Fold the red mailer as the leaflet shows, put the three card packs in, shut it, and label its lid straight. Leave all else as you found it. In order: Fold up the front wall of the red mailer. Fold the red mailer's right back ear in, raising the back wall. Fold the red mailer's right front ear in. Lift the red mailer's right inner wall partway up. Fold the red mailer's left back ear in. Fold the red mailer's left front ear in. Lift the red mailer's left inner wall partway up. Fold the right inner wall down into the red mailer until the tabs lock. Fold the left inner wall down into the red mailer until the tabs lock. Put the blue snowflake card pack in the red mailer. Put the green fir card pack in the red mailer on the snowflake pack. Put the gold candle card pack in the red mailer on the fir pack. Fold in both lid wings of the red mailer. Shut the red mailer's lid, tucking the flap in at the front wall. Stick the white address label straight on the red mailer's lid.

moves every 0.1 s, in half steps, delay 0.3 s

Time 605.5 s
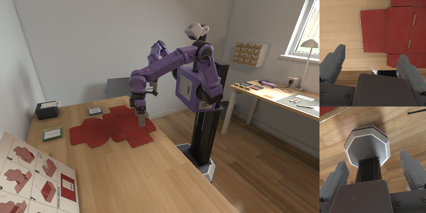C527 R491607532500600500470500596094e502541614 L477612423500600500470500596094e551526448

hold
R500494500 L500494500
R500482500e500482500 L500482500e500482500
R500462500e500464500 L500462500e500464500
R500444500e502446501 L500444500e502448501
R502436501e503440500 L500434500e502442501
R500434500e503440500 L500434500e502442501
R500440500e501442498 L500440500e502442501
R500444500e500444500 L500446500e500444500
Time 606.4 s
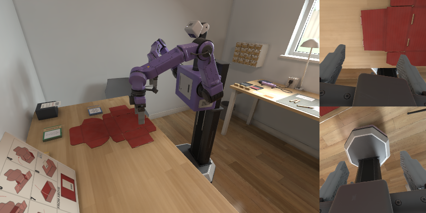C527 R491604532500600500470500596094e502536614 L477608423500600500471500596094e551522448

R500454500e496448499 L500456500e497446498
Re496462499 L500470500e497460498
hold
L500496500
hold
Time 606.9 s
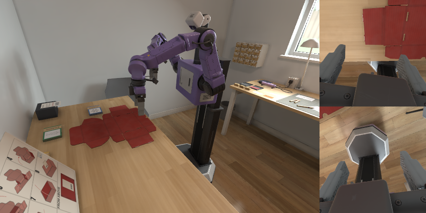C527 R491592532500600500470500596094e503525614 L477596423500600500471500596094e552511448

R500498500
hold
hold
B500500504
B500500517
L501500498 B500500536
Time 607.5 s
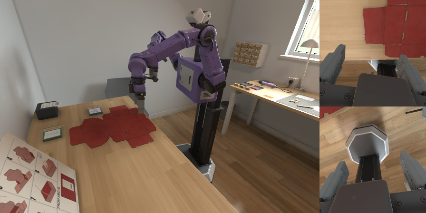C527 R491589532500600500470500596094e502522614 L477593423500600500471500596094e551508448

B500500553
R502500494 B500500560
L504500495 B500500557
B500500544
L500498503 B500500525
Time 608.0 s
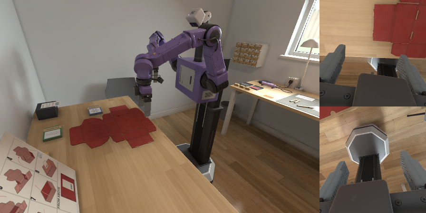C527 R491589525500600500462500593094e495522607 L486593415500600500462500593094e558508446

L498498506
R498500506 L495498506
hold
hold
hold
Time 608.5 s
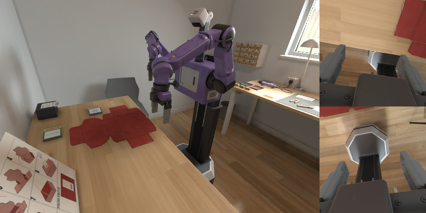C527 R493589512500600500450500587094e486522595 L503593403500600500451500587094e570508443

R495502494499496502500 L500502507500504500500
R460516467488478506500 L489512544500530500500
R418532436476458512500e452548484 L475524589497558500500
R385544410468440516500e436570482 L466534625497580500500
R368550400463434519500e432584481 L459538640497590500500
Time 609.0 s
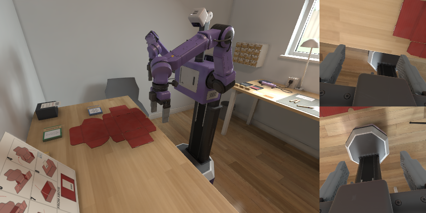C527 R493589513500600500450500587094e486522596 L502593403500600500451500587094e569508443

R364552397460432520500e434590481 L460540643497594500500
R366550396460432520500e440594480 L461540644499594502500
R368550395459430521500e446596475 L463540645499594502500
R367550397460432523500e453596469 L463540645499594502500
R368550400459432521500e457600457 L461540644497594500500
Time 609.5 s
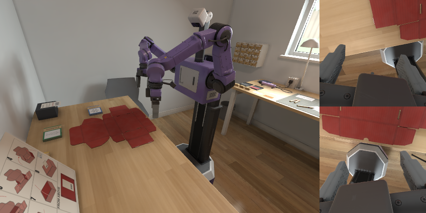C527 R475596499495598482426508567094e475534592 L497598422500600498492502600094e568507447

R368550400460434520500e463602447 L460540645499594502500
R369550398460434520500e469604429 L460540645500594500500
R377548404463438519500e477602415 L463538638500590500500
R410536430471454515500 L474528601500566500500
R449522461
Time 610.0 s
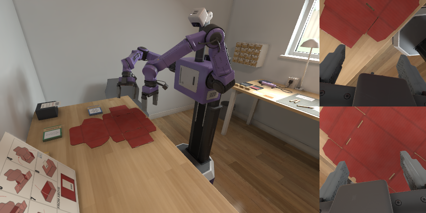C527 R447606476499588453402509518094e465553584 L488607454498600497560504580094e561509451

hold
hold
hold
hold
L498502499500500500500
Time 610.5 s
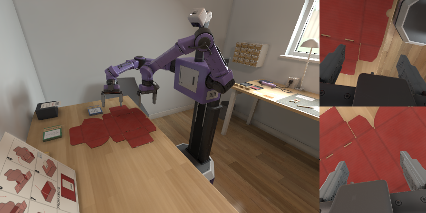C527 R430613464508579439401501487094e463567573 L483613472497600498587504549094e554513454

R501506498 L500506500
R508538483 L497536500
R514578468 L493570502
R517610458 L489600502
R517622458e504558458 L484614501
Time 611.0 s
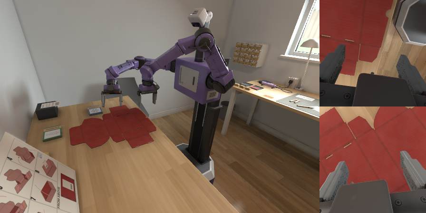C527 R430613464508579439401500488094e463567573 L483613473497600498587504549094e554513454

R514612468 L486616502
R511596478 L490610503
R506574489 L493578502
R504560495 L497544500
R501544498
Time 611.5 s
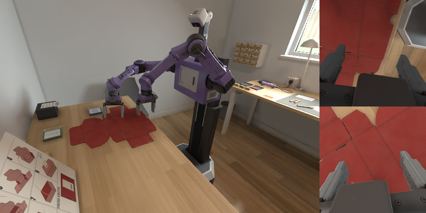C527 R433632457508579439401501487094e463575566 L481631473497600498587503549094e544521456

R500532500
R500518500
hold
hold
hold
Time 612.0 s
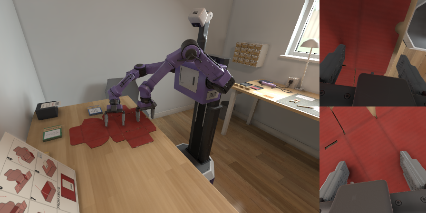C527 R434643455508578438401500488094e464581563 L480641473497600498587504549094e539527457

hold
hold
L497500498
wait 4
L498502499e498508473
Le499518449
Le498528426
